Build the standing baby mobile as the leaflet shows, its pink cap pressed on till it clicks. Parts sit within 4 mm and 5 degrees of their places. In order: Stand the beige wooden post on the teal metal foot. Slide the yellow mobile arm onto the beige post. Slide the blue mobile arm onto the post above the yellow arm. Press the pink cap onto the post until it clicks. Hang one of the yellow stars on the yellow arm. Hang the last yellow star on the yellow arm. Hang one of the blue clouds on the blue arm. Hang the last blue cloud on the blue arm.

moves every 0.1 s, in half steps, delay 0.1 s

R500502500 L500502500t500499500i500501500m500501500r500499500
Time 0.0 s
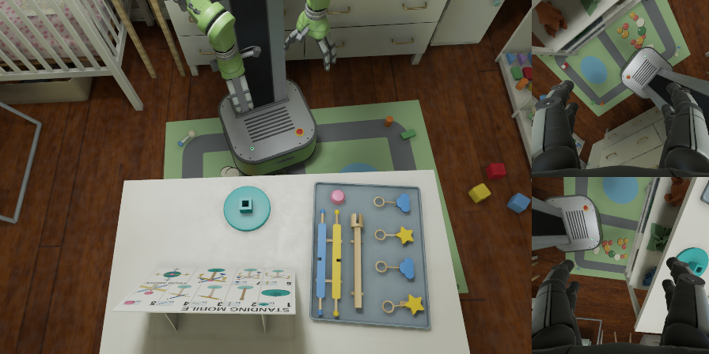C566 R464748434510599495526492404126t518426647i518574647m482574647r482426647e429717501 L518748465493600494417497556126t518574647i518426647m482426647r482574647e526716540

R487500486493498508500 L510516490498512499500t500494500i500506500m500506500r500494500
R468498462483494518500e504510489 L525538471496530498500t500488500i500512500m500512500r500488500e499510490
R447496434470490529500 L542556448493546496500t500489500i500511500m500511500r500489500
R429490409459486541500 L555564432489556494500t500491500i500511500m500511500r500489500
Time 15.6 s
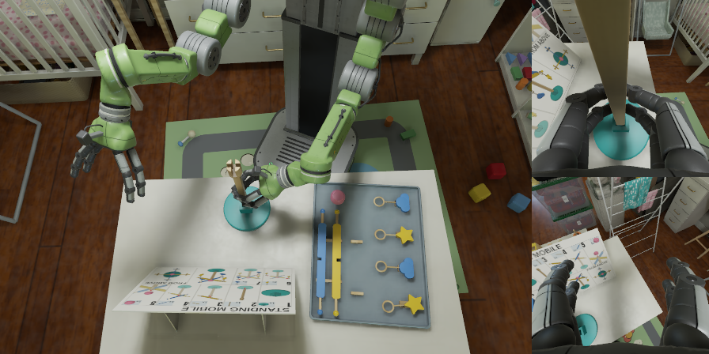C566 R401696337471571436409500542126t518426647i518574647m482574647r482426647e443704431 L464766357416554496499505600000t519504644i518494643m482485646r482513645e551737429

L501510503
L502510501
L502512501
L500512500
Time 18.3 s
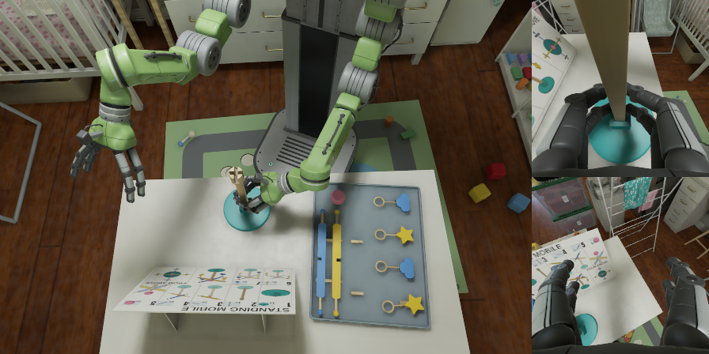C566 R401696337471571435409500542126t518426647i518574647m482574647r482426647e443704430 L464776357416554496499505600000t519507644i518492643m482483646r482515646e551739429

Lt500511501i500490501m500492500r500508500
Lt500515502i500486503m500490501r500512501
Lt500513502i500487503m500493501r500508501
Lt500507501i500492502m500498500
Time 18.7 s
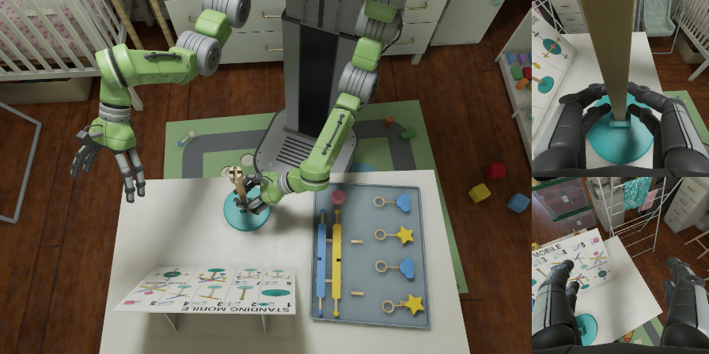C566 R401696337471571436409500542126t518426647i518574647m482574647r482426647e443704431 L464777357416554496499505600017t519517645i518484644m482477646r482522646e551739429

Lt500504501i500496501m500501500
Li500498501
hold
Li500499500
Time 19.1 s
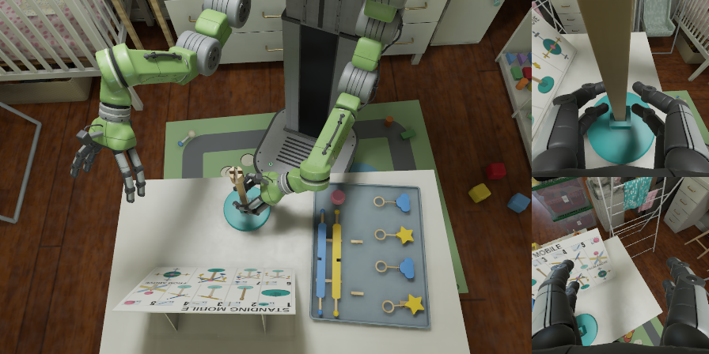C566 R401696337471571436409500542126t518426647i518574647m482574647r482426647e443704431 L464776357416554496499505600032t519525646i518476646m482475646r482525646e551739429

hold
hold
L511494504
L530482503
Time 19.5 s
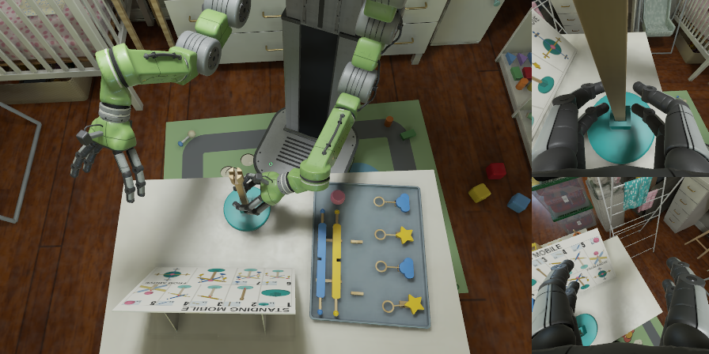C566 R401696337471571435409500542126t518426647i518574647m482574647r482426647e443704431 L464776357416554496499505600033t519525647i518475646m482475646r482525646e551739429

L553474504505500496500
L573476504513498489500
L581494501525494479500
L580528496539488467500
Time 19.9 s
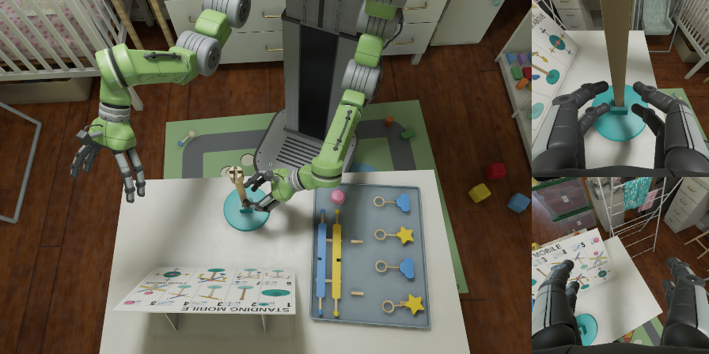C566 R401696337471571435409500542126t518426647i518574647m482574647r482426647e443704431 L474772357418557498498501600033t519525647i518475646m482475646r482525646e553738431

L578548491546480454500
L581548481545472452500
L583538473539464450500
L585524467534458450500e493480455
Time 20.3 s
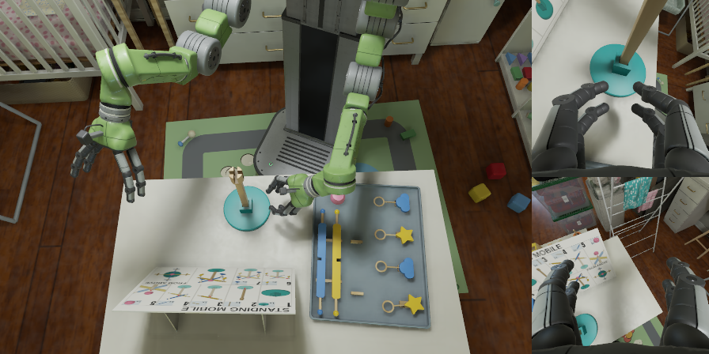C566 R401696337471571436409500542126t518426647i518574647m482574647r482426647e443704430 L492780355437577508481474595033t519525647i518475646m482475646r482525646e553734425

L585510462529454452500
L584500455522448455500
L580492450517444457500
L577484447512442461500
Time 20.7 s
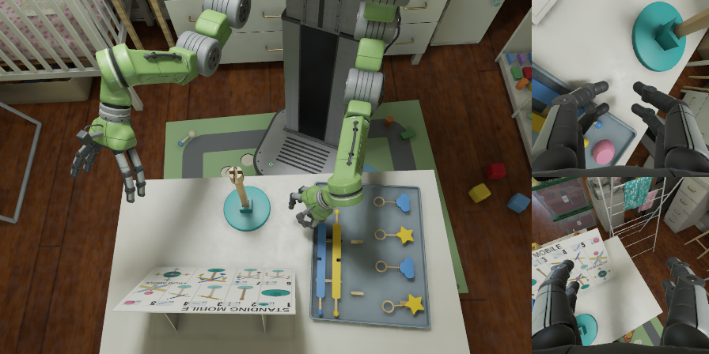C566 R401696337471571435409500542126t518426647i518574647m482574647r482426647e443704430 L511783347462592509441469575033t519525647i518475646m482475646r482525646e552729416

L574474445507438463500
L571466445502436462500
L564472451499438468500
L553492461497444473500
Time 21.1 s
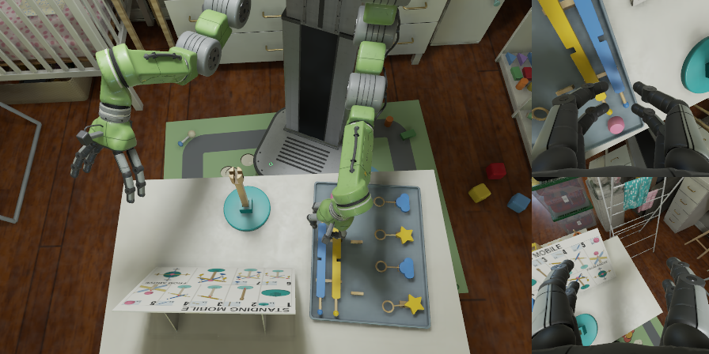C566 R401696337471571436409500542126t518426647i518574647m482574647r482426647e443704430 L527778334486599504409485538033t519525647i518475646m482475646r482525646e551722408

L539516476495458479500
L519536490498478487500
L505538498
L499522502
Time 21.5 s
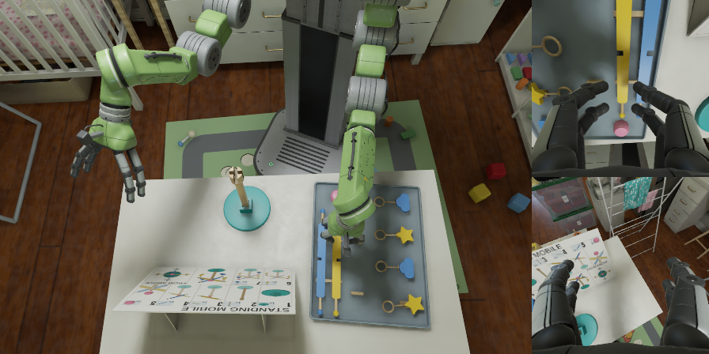C566 R401696337471571435409500542126t518426647i518574647m482574647r482426647e443704430 L536780328500600501400500509033t519525647i518475646m482475646r482525646e551721404

hold
hold
hold
hold
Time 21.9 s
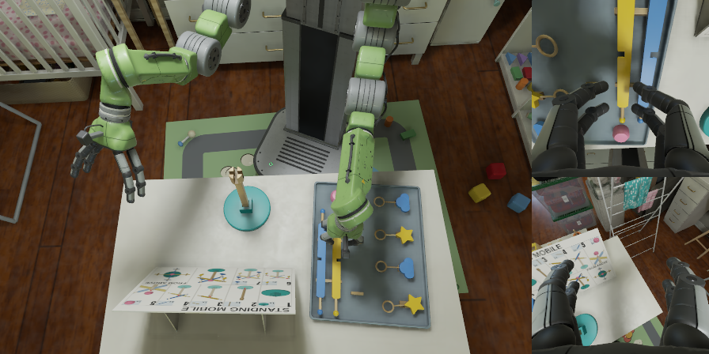C566 R401696337471571436409500542126t518426647i518574647m482574647r482426647e443704430 L536783328500600500400500509033t519525647i518475646m482475646r482525646e550722404

L501522503
L502540505499498502500
L503544506
L502540505
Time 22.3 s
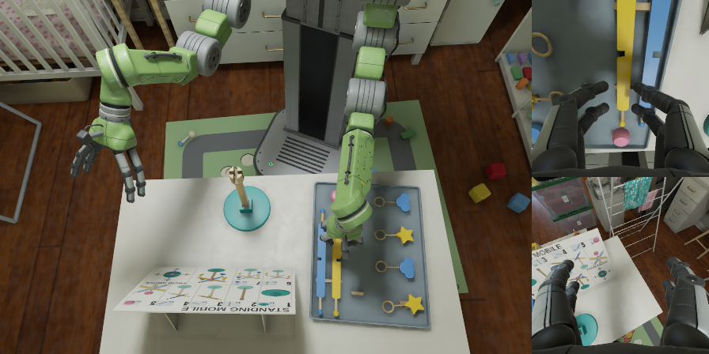C566 R401696337471571436409500542126t518426647i518574647m482574647r482426647e443704430 L536787329500600500400500508033t519525647i518475646m482475646r482525646e551723405

L503530504498502499500
L504522502498504499500
L506518501500506500500
L506514501500506500500
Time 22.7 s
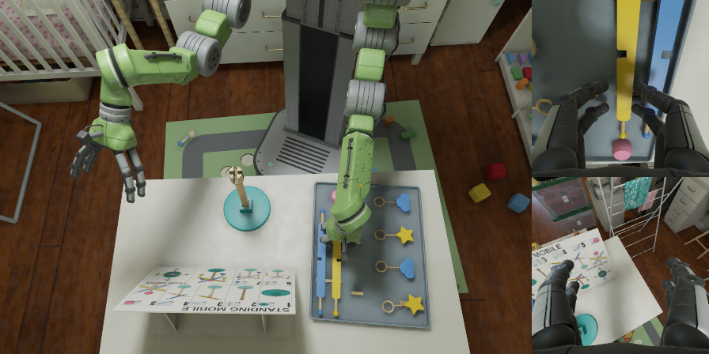C566 R401696337471571436409500542126t518426647i518574647m482574647r482426647e443704430 L536794329500600500400500509033t519525647i518475646m482475646r482525646e551726405

L504508502
hold
hold
hold
hold
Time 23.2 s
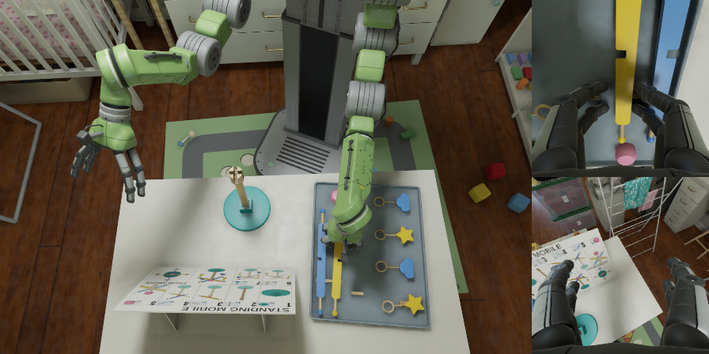C566 R401696337471571436409500542126t518426647i518574647m482574647r482426647e443704430 L537796329500600500401500512033t519525647i518475646m482475646r482525646e551726405

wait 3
Lt500495500i500505500m500505500r500496500
hold
Lt500495500i500505500m500505500r500495500
Lt500495500i500505500m500505500r500496500
Lt500495500i500505500m500505500r500496500
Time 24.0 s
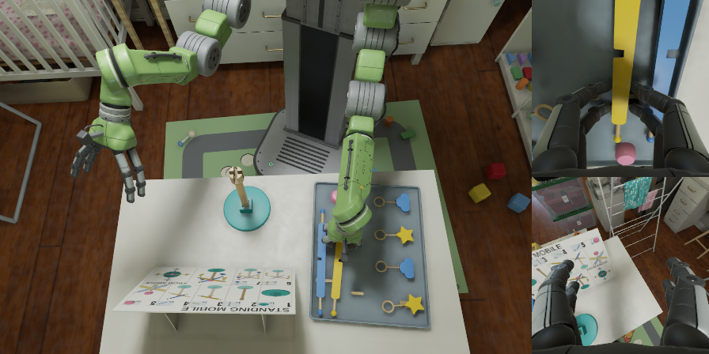C566 R401696337471571436409500542126t518426647i518574647m482574647r482426647e443704430 L537796329500600500401500512024t519520647i518480646m482480646r482522646e551726405

Lt499500500i500502500m500502500r500496500
Lt500498499r500499500
Lt500488495i500515494m500515494r500486495
Lt500478490i500528486m500528486r500473487
